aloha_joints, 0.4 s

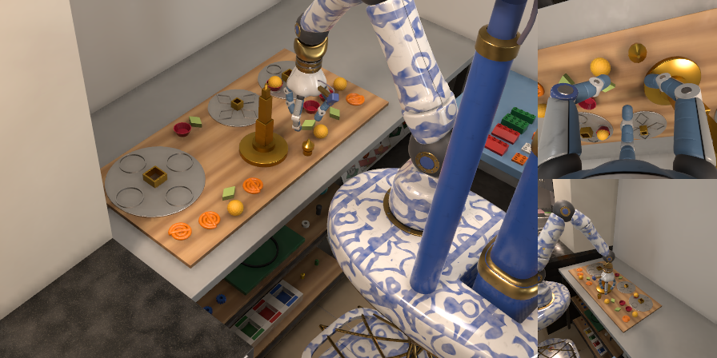R joints -13 27 -24 119 18 37 -79, 451 -53 90, 1 0 -100, 58 82 1, 55, tips 0 -35 147, 31 18 147, -31 18 146. Torso joints 530. Base. Camera -419 944 1188, 50 -51 -71, -69 -72 4
[-0.224, 0.463, -0.425, 2.085, 0.318, 0.644, -1.373, 0.39, 0.000, -0.035, 0.147, 0.031, 0.018, 0.147, -0.031, 0.018, 0.146, 0.530, 0.000, 0.000, 0.000]

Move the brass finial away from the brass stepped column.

[-0.272, 0.396, -0.418, 2.232, 0.305, 0.567, -1.334, 0.39, 0.000, -0.035, 0.147, 0.031, 0.018, 0.147, -0.031, 0.018, 0.147, 0.530, 0.000, 0.000, 0.000]
